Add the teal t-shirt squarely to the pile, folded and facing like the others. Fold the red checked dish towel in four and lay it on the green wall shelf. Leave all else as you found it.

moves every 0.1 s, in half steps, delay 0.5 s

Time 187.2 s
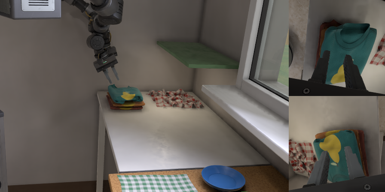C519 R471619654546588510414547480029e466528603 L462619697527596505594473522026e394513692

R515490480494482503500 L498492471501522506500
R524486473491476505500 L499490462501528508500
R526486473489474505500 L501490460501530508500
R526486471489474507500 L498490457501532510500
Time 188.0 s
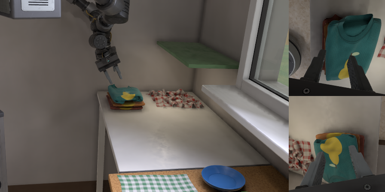C519 R474617651543590511416544468044e473526600 L461618691524597503597476508044e396512692

R529484466487468506500 L497486451500538512500
R531482464487466506500 L497486451500538512500
R529482464487468506500e549468468 L495486451500538512500e528490475
R531482464487468506500 L495486449500540512500
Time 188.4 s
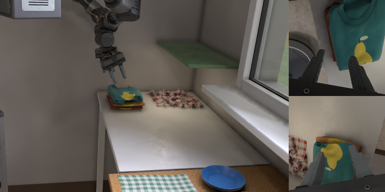C519 R479615645537592511423537448044e484523595 L461616683517599498597483484044e400508689

R529482464487468506500 L495488451501540510500
R531482464487468506500 L496488453501538510500
R529484464487468508500 L497486451500538512500
R529484466487468506500 L496486453500538512500
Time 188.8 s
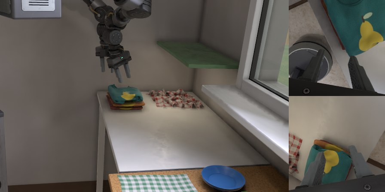C519 R485611638531595511436529429044e495518588 L460613673508600496591491459044e406504685

R529484464487468506500 L494486455501536510500
R527482467487470506500 L496488457501534510500e525494467
R527484467487472506500 L495488459501534510500e527498465
R524486469489472505500 L497488459501534510500e525504465
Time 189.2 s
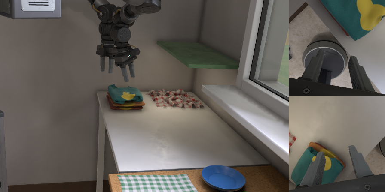C519 R492607630523597508455518413044e505511580 L459610662498600495575498434044e414501678

R526486469489474505500 L497488463501532508500e520502470
R524486473489476505500 L497490463501528508500e518504470
R519486476491478505500 L498492467501526508500e516504470
R512492485494486503500 L498494482e511504481
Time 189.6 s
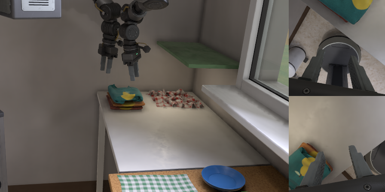C519 R496605624518598504471510405044e510507575 L458608654491600497559503419044e418499673

L499498494500506502500
R500500500
hold
hold
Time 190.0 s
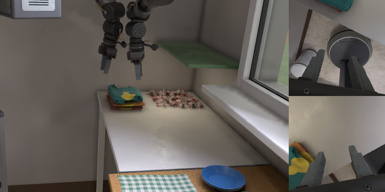C519 R502601617514599500491501400044e514502570 L458605646484599501537507408044e423500665

hold
hold
L500500498
hold
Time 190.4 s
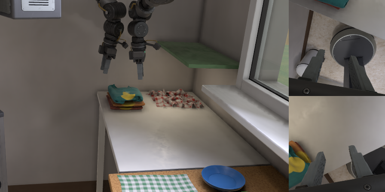C519 R503601617514599499493500400044e514502570 L458605646483599501535507406044e424500664

hold
hold
hold
B503500505
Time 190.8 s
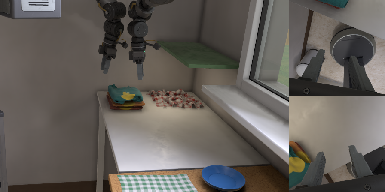C519 R503601616514599499493500400044e514502570 L458605645483599501535507407044e424500664

B512500518
R499500504 L500500502 B525501536
B536502551
L500506514 B542502560
B543502562
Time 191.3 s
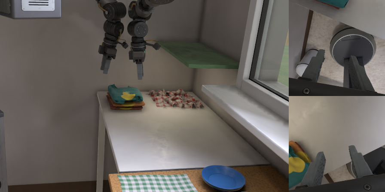C519 R503601616514599499493500400044e514502571 L458605645483599501535507407044e424500664

R497500504 B539502556
B531501546
R495494489 L497494490 B519501528
hold
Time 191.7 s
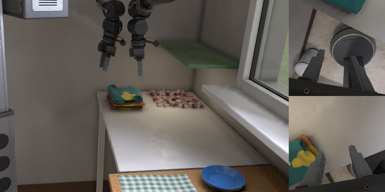C519 R502601634514599501502501400044e519502590 L455605658483599500544508410044e420500675

R504496488 L503496490
L503496492
hold
hold
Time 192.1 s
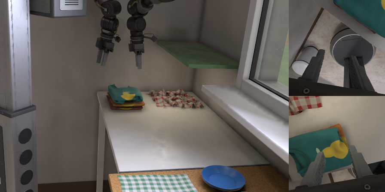C519 R499602669513599502519499402044e522502625 L448606685483598496558507419044e410500693

R497502506
hold
hold
hold
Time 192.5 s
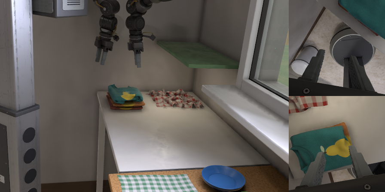C519 R499601670514599503521500402044e523502629 L447605685483599496559507420044e410500695

hold
hold
R500502502 L500504502
R500512500e500512500 L500512500e500512500
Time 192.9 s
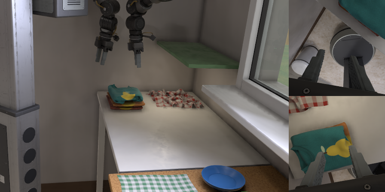C519 R498601671514599502521500402044e523502629 L447605686483599496559507420044e410500695

R500528498e500530500 L498528498e500528500
R500546498e498544500 L498544498e500544500
R500550500e498548500 L500550500e500548498
R500550502e498548502 L502550502e502548498
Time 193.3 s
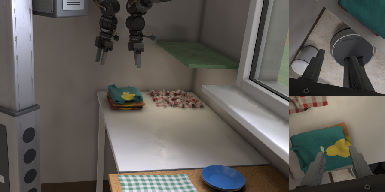C519 R499601670513599503521500402044e522502629 L447605686483599496559507420044e410500695

R500546502e500546500 L500546502e500546500
R500544500e500544500 L500544500e500544500
R498542498e500542500 L500542498e500542500
R498544498e500544500 L500544500e500544500
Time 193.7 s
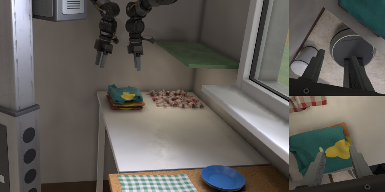C519 R499608670513599503521500402044e522509629 L447612686483599496559507420044e410508694

R500540500e500542500 L500540500e498542502
R500526502e502532500 L500528500e497530504
R500510502 L500510500
hold
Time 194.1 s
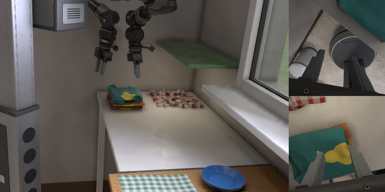C519 R499616671513599503521500402044e522516629 L447620686483599496559507420044e410515694

hold
hold
hold
R499520508
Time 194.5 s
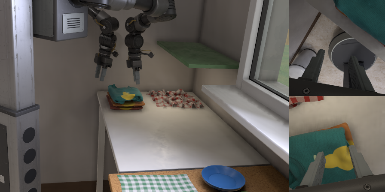C519 R499624671514599503521500402044e522524629 L447628686483599496559507420044e410523694

R496538516
R495554520
R495558520
R496562514
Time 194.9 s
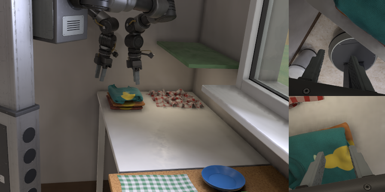C519 R498624670514599503521500402044e522524629 L447628686483599496559507420044e410523695

R499560510
R499558504
R499550504
R500532500
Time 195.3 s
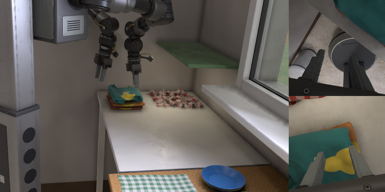C519 R498632674513599502520499402044e518531631 L447628686483599496559507420044e410523695

R498512502
hold
R500504500500502500500
hold
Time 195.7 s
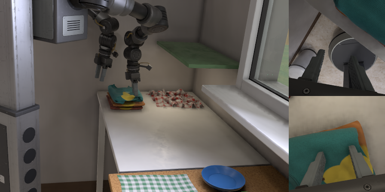C519 R498644675513599502520499402044e514539632 L447628686483599496559507420044e410523695

hold
R500476500500500498500
R502452500
R504442501503500494500e513454506
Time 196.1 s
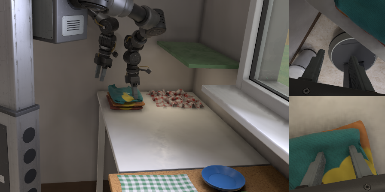C519 R497646676514599503520500402044e513540632 L447628686483599496559507420044e410523695

R510450501501500492500e507460507
R525460507502500486500
R543470514503500480500
R558482518505500476500
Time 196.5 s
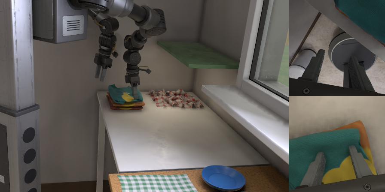C519 R497643676514599503520500402044e515537632 L447628686483599496559507420044e410523695

R566490521505500476500
R567498523505500480500
R562508522504500482500
R556522518502500484500
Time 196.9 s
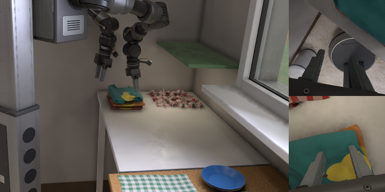C519 R500635676520598504520500402044e516532633 L447628686483599496559507420044e410523695

R552532517502500486500
R550538517501500490500
R545538514503500492500
R529526508503500494500
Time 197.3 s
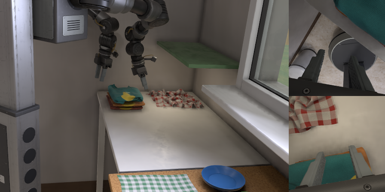C519 R514632681535593507520500402044e514531635 L447628686483599496559507420044e410523695

hold
hold
R498500500
hold
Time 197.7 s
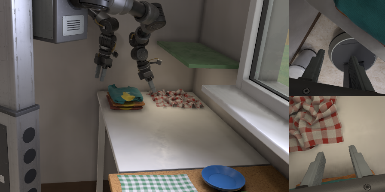C519 R524639684543590508520499402044e510537636 L447628686483599496559507420044e410523695

R503506505500500502497
R511514512499500504497
R518524515499500504500
R520530519499498504500
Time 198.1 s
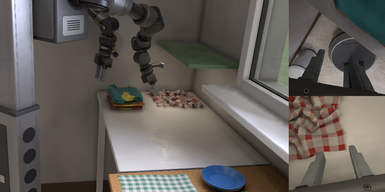C519 R527641685545589509520500402044e510538635 L447628686483599496559507420044e410523695

R520534517499498506500
R516536514499500506500
R513538510
R509540505500500502500
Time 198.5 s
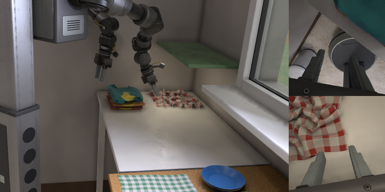C519 R528643686543590509519500402041e508540636 L447628686483599496559507420044e410523695

R508540503500500502500
R506542497
R500530500
R498514502500500500500
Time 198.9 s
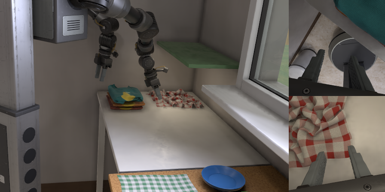C519 R532649689540591508520500402041e503546637 L447628686483599496559507420044e410523695

R498508502
hold
hold
hold
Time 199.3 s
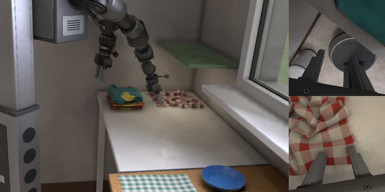C519 R534658690539592508520500402041e489558637 L447628686483599496559507420044e410523695

R498508498500500500493
R500506498500500500490e512494500
R500506498500500502490e514492500
R500506498500500502497e510496499
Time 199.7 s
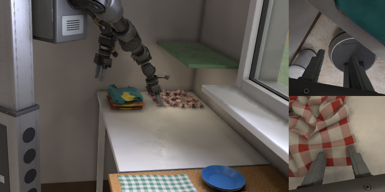C519 R533658690539592508520500402041e485560638 L447628686483599496559507420044e410523695

hold
R501506496500500500497
hold
R501506496500500500491
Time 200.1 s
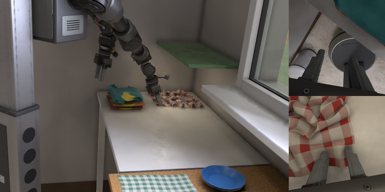C519 R533658691539592508520500402031e486560638 L447628686483599496559507420044e410523695

hold
hold
hold
R498506498500500502494
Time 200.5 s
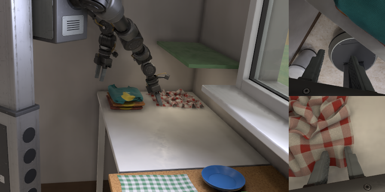C519 R533658691539592508520500402028e487559638 L447628686483599496559507420044e410523695

hold
R500506498498500500494
hold
R498506498500500500503
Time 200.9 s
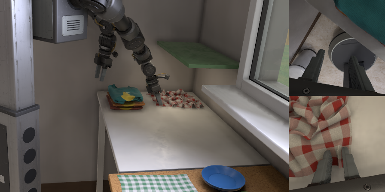C519 R533658690539592508520500402019e489558638 L447628686483599496559507420044e410523695

hold
R498506498500500502495
hold
hold
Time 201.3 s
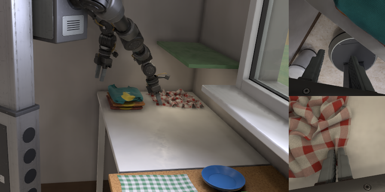C519 R534658690539592508520500402006e488559638 L447628686483599496559507420044e410523695

hold
hold
hold
hold
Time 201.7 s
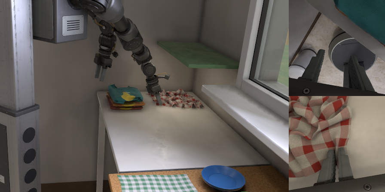C519 R534658691539592508520500402007e487559638 L447628686483599496559507420044e410523695

hold
R501504480498500498500
R499488476501498496500e608450478
R500478470501496494500e613450467
R502472468503494494500e592460464
R502478454503490496500e584464461
R504482442503488496500
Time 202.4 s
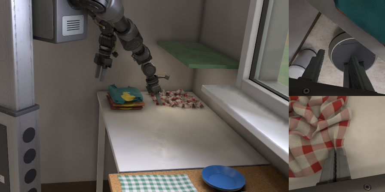C519 R534658690539592508520500402002e487559638 L447628686483599496559507420044e410523695

R505490436501486496500
R505494434500484498500
R505496432500482500500
R503496434500482500500
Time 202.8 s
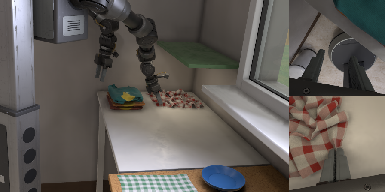C519 R534654684542590510523500403002e510549630 L448628686483599496559507420044e410523695

R499498433500480500500
R495500435500480500500e547494438
R495500435500478500500e546502428
R492500436500480502500e542500431
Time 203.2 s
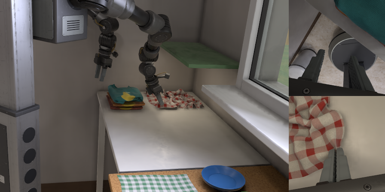C519 R534652673543589514532500405002e521545623 L447628686483599496559507420044e410523695

R492500438500480502500e538500430
R488500440498480502500e531504432
R484500439498480500500e527502435
R480500441498482502500e523504436
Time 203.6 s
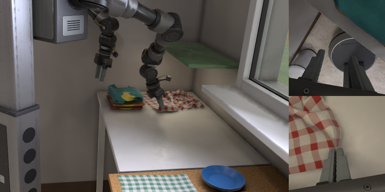C519 R534652660541589520544500410002e531542612 L447628686483599496559507420044e410523695

R478502442497484504500e520504438
R477502446497484504500e518502444
R477502448497484504500e514504443
R476502452497486504500e511506445
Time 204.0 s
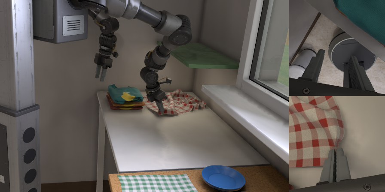C519 R533652647537589525556500417002e539542598 L447628686483599496559507420044e410523695

R477502461497488504500e508506457
R485500476
hold
hold
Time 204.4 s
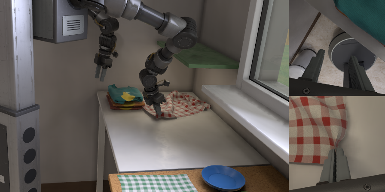C519 R528652634532590528566500425002e543543583 L447628686483599496559507420044e410523695

hold
R516500486500502500500
R532502470500504500500
R542502455500506500500
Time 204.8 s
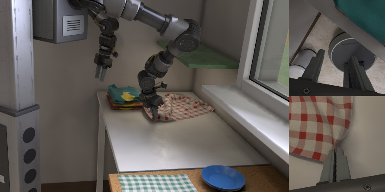C519 R524652628529591529571500430002e544544577 L447628686483599496559507420044e410523695

R543502451500506500500
R539502447500508500500e507494436
R536502442500508500500
R535500436500510500500
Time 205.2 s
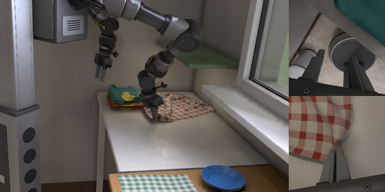C519 R526652626529591528570500429002e545543574 L447628686483599496559507420044e410523695

R535500432500510500500
R534502430500510502500
R530502427498510502500
R528500425498512502500
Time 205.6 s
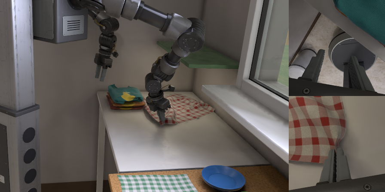C519 R534653616530592527567500426002e547541562 L447628686483599496559507420044e410523695

R524500427497512504500
R520502424497512504500
R516502425500512502500
R514500425500514502500
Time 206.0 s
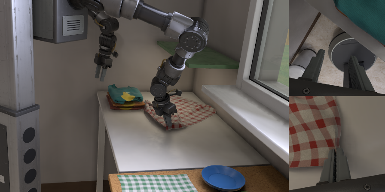C519 R540653605531592525562500422002e547539554 L447628686483599496559507420044e410523695

R512500427500514502500
R509500431498514502500
R507500432498514502500
R505500436498514502500
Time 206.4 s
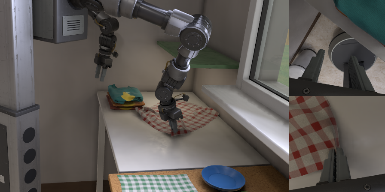C519 R546653590531593521556500417002e547535543 L447628686483599496559507420044e410523695

R504500438500514502500
R502502444500512502500
R499500449500510502500
R498500469500508500500
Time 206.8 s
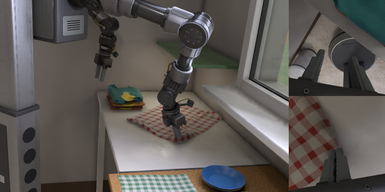C519 R548654575532593517548500412002e545532534 L447628686483599496559507420044e410523695

hold
hold
R500500500
hold
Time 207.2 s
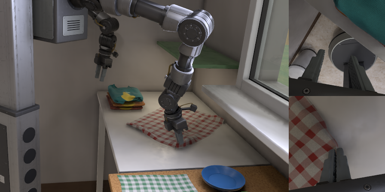C519 R549654562532594513539500408002e543530527 L447628686483599496559507420044e410523695

hold
hold
hold
R498500502
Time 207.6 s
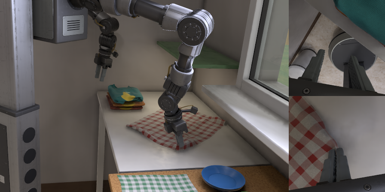C519 R549654559532594513536500407002e543529527 L447628686483599496559507420044e410523695

R499500504 B500500499
L502500498 B500500497
R501498504500498500500 B500500495
R499500504 L505500497500502500500 B500500494
R501500508 L505500497 B500500493
R500500512500498500500 L505500497500502500500 B500500491
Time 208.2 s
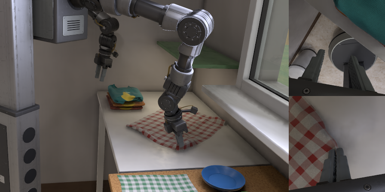C519 R549654559532594513536500407002e543530527 L447628686483599496559507420044e410523695

R502498516 L505500497 B500500490
R502500518500496500500 L505500497500502500500 B500500489
R503500523500496500500 L505500497 B500500488
R503500525500496500500 L504500499 B500500486
